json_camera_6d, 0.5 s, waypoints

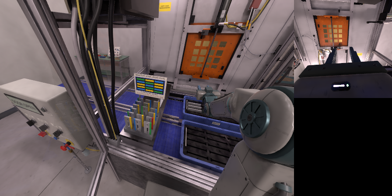R 367 -69 638, 23 -54 81, -97 -5 24, 42. Base. Head 16 35. Camera 1615, 0 -81 -58
{"arm": {"position": [0.367, -0.069, 0.638], "rotation": [0.091, 0.839, 0.536, -0.969, -0.050, 0.243], "gripper": 0.042}, "base": [0.000, 0.000, 0.000], "head": [0.280, 0.619]}

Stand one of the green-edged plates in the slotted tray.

{"arm": {"position": [0.255, -0.089, 0.566], "rotation": [0.292, 0.883, 0.367, -0.956, 0.270, 0.110], "gripper": 0.042}, "base": [0.000, 0.000, 0.000], "head": [0.279, 0.619]}
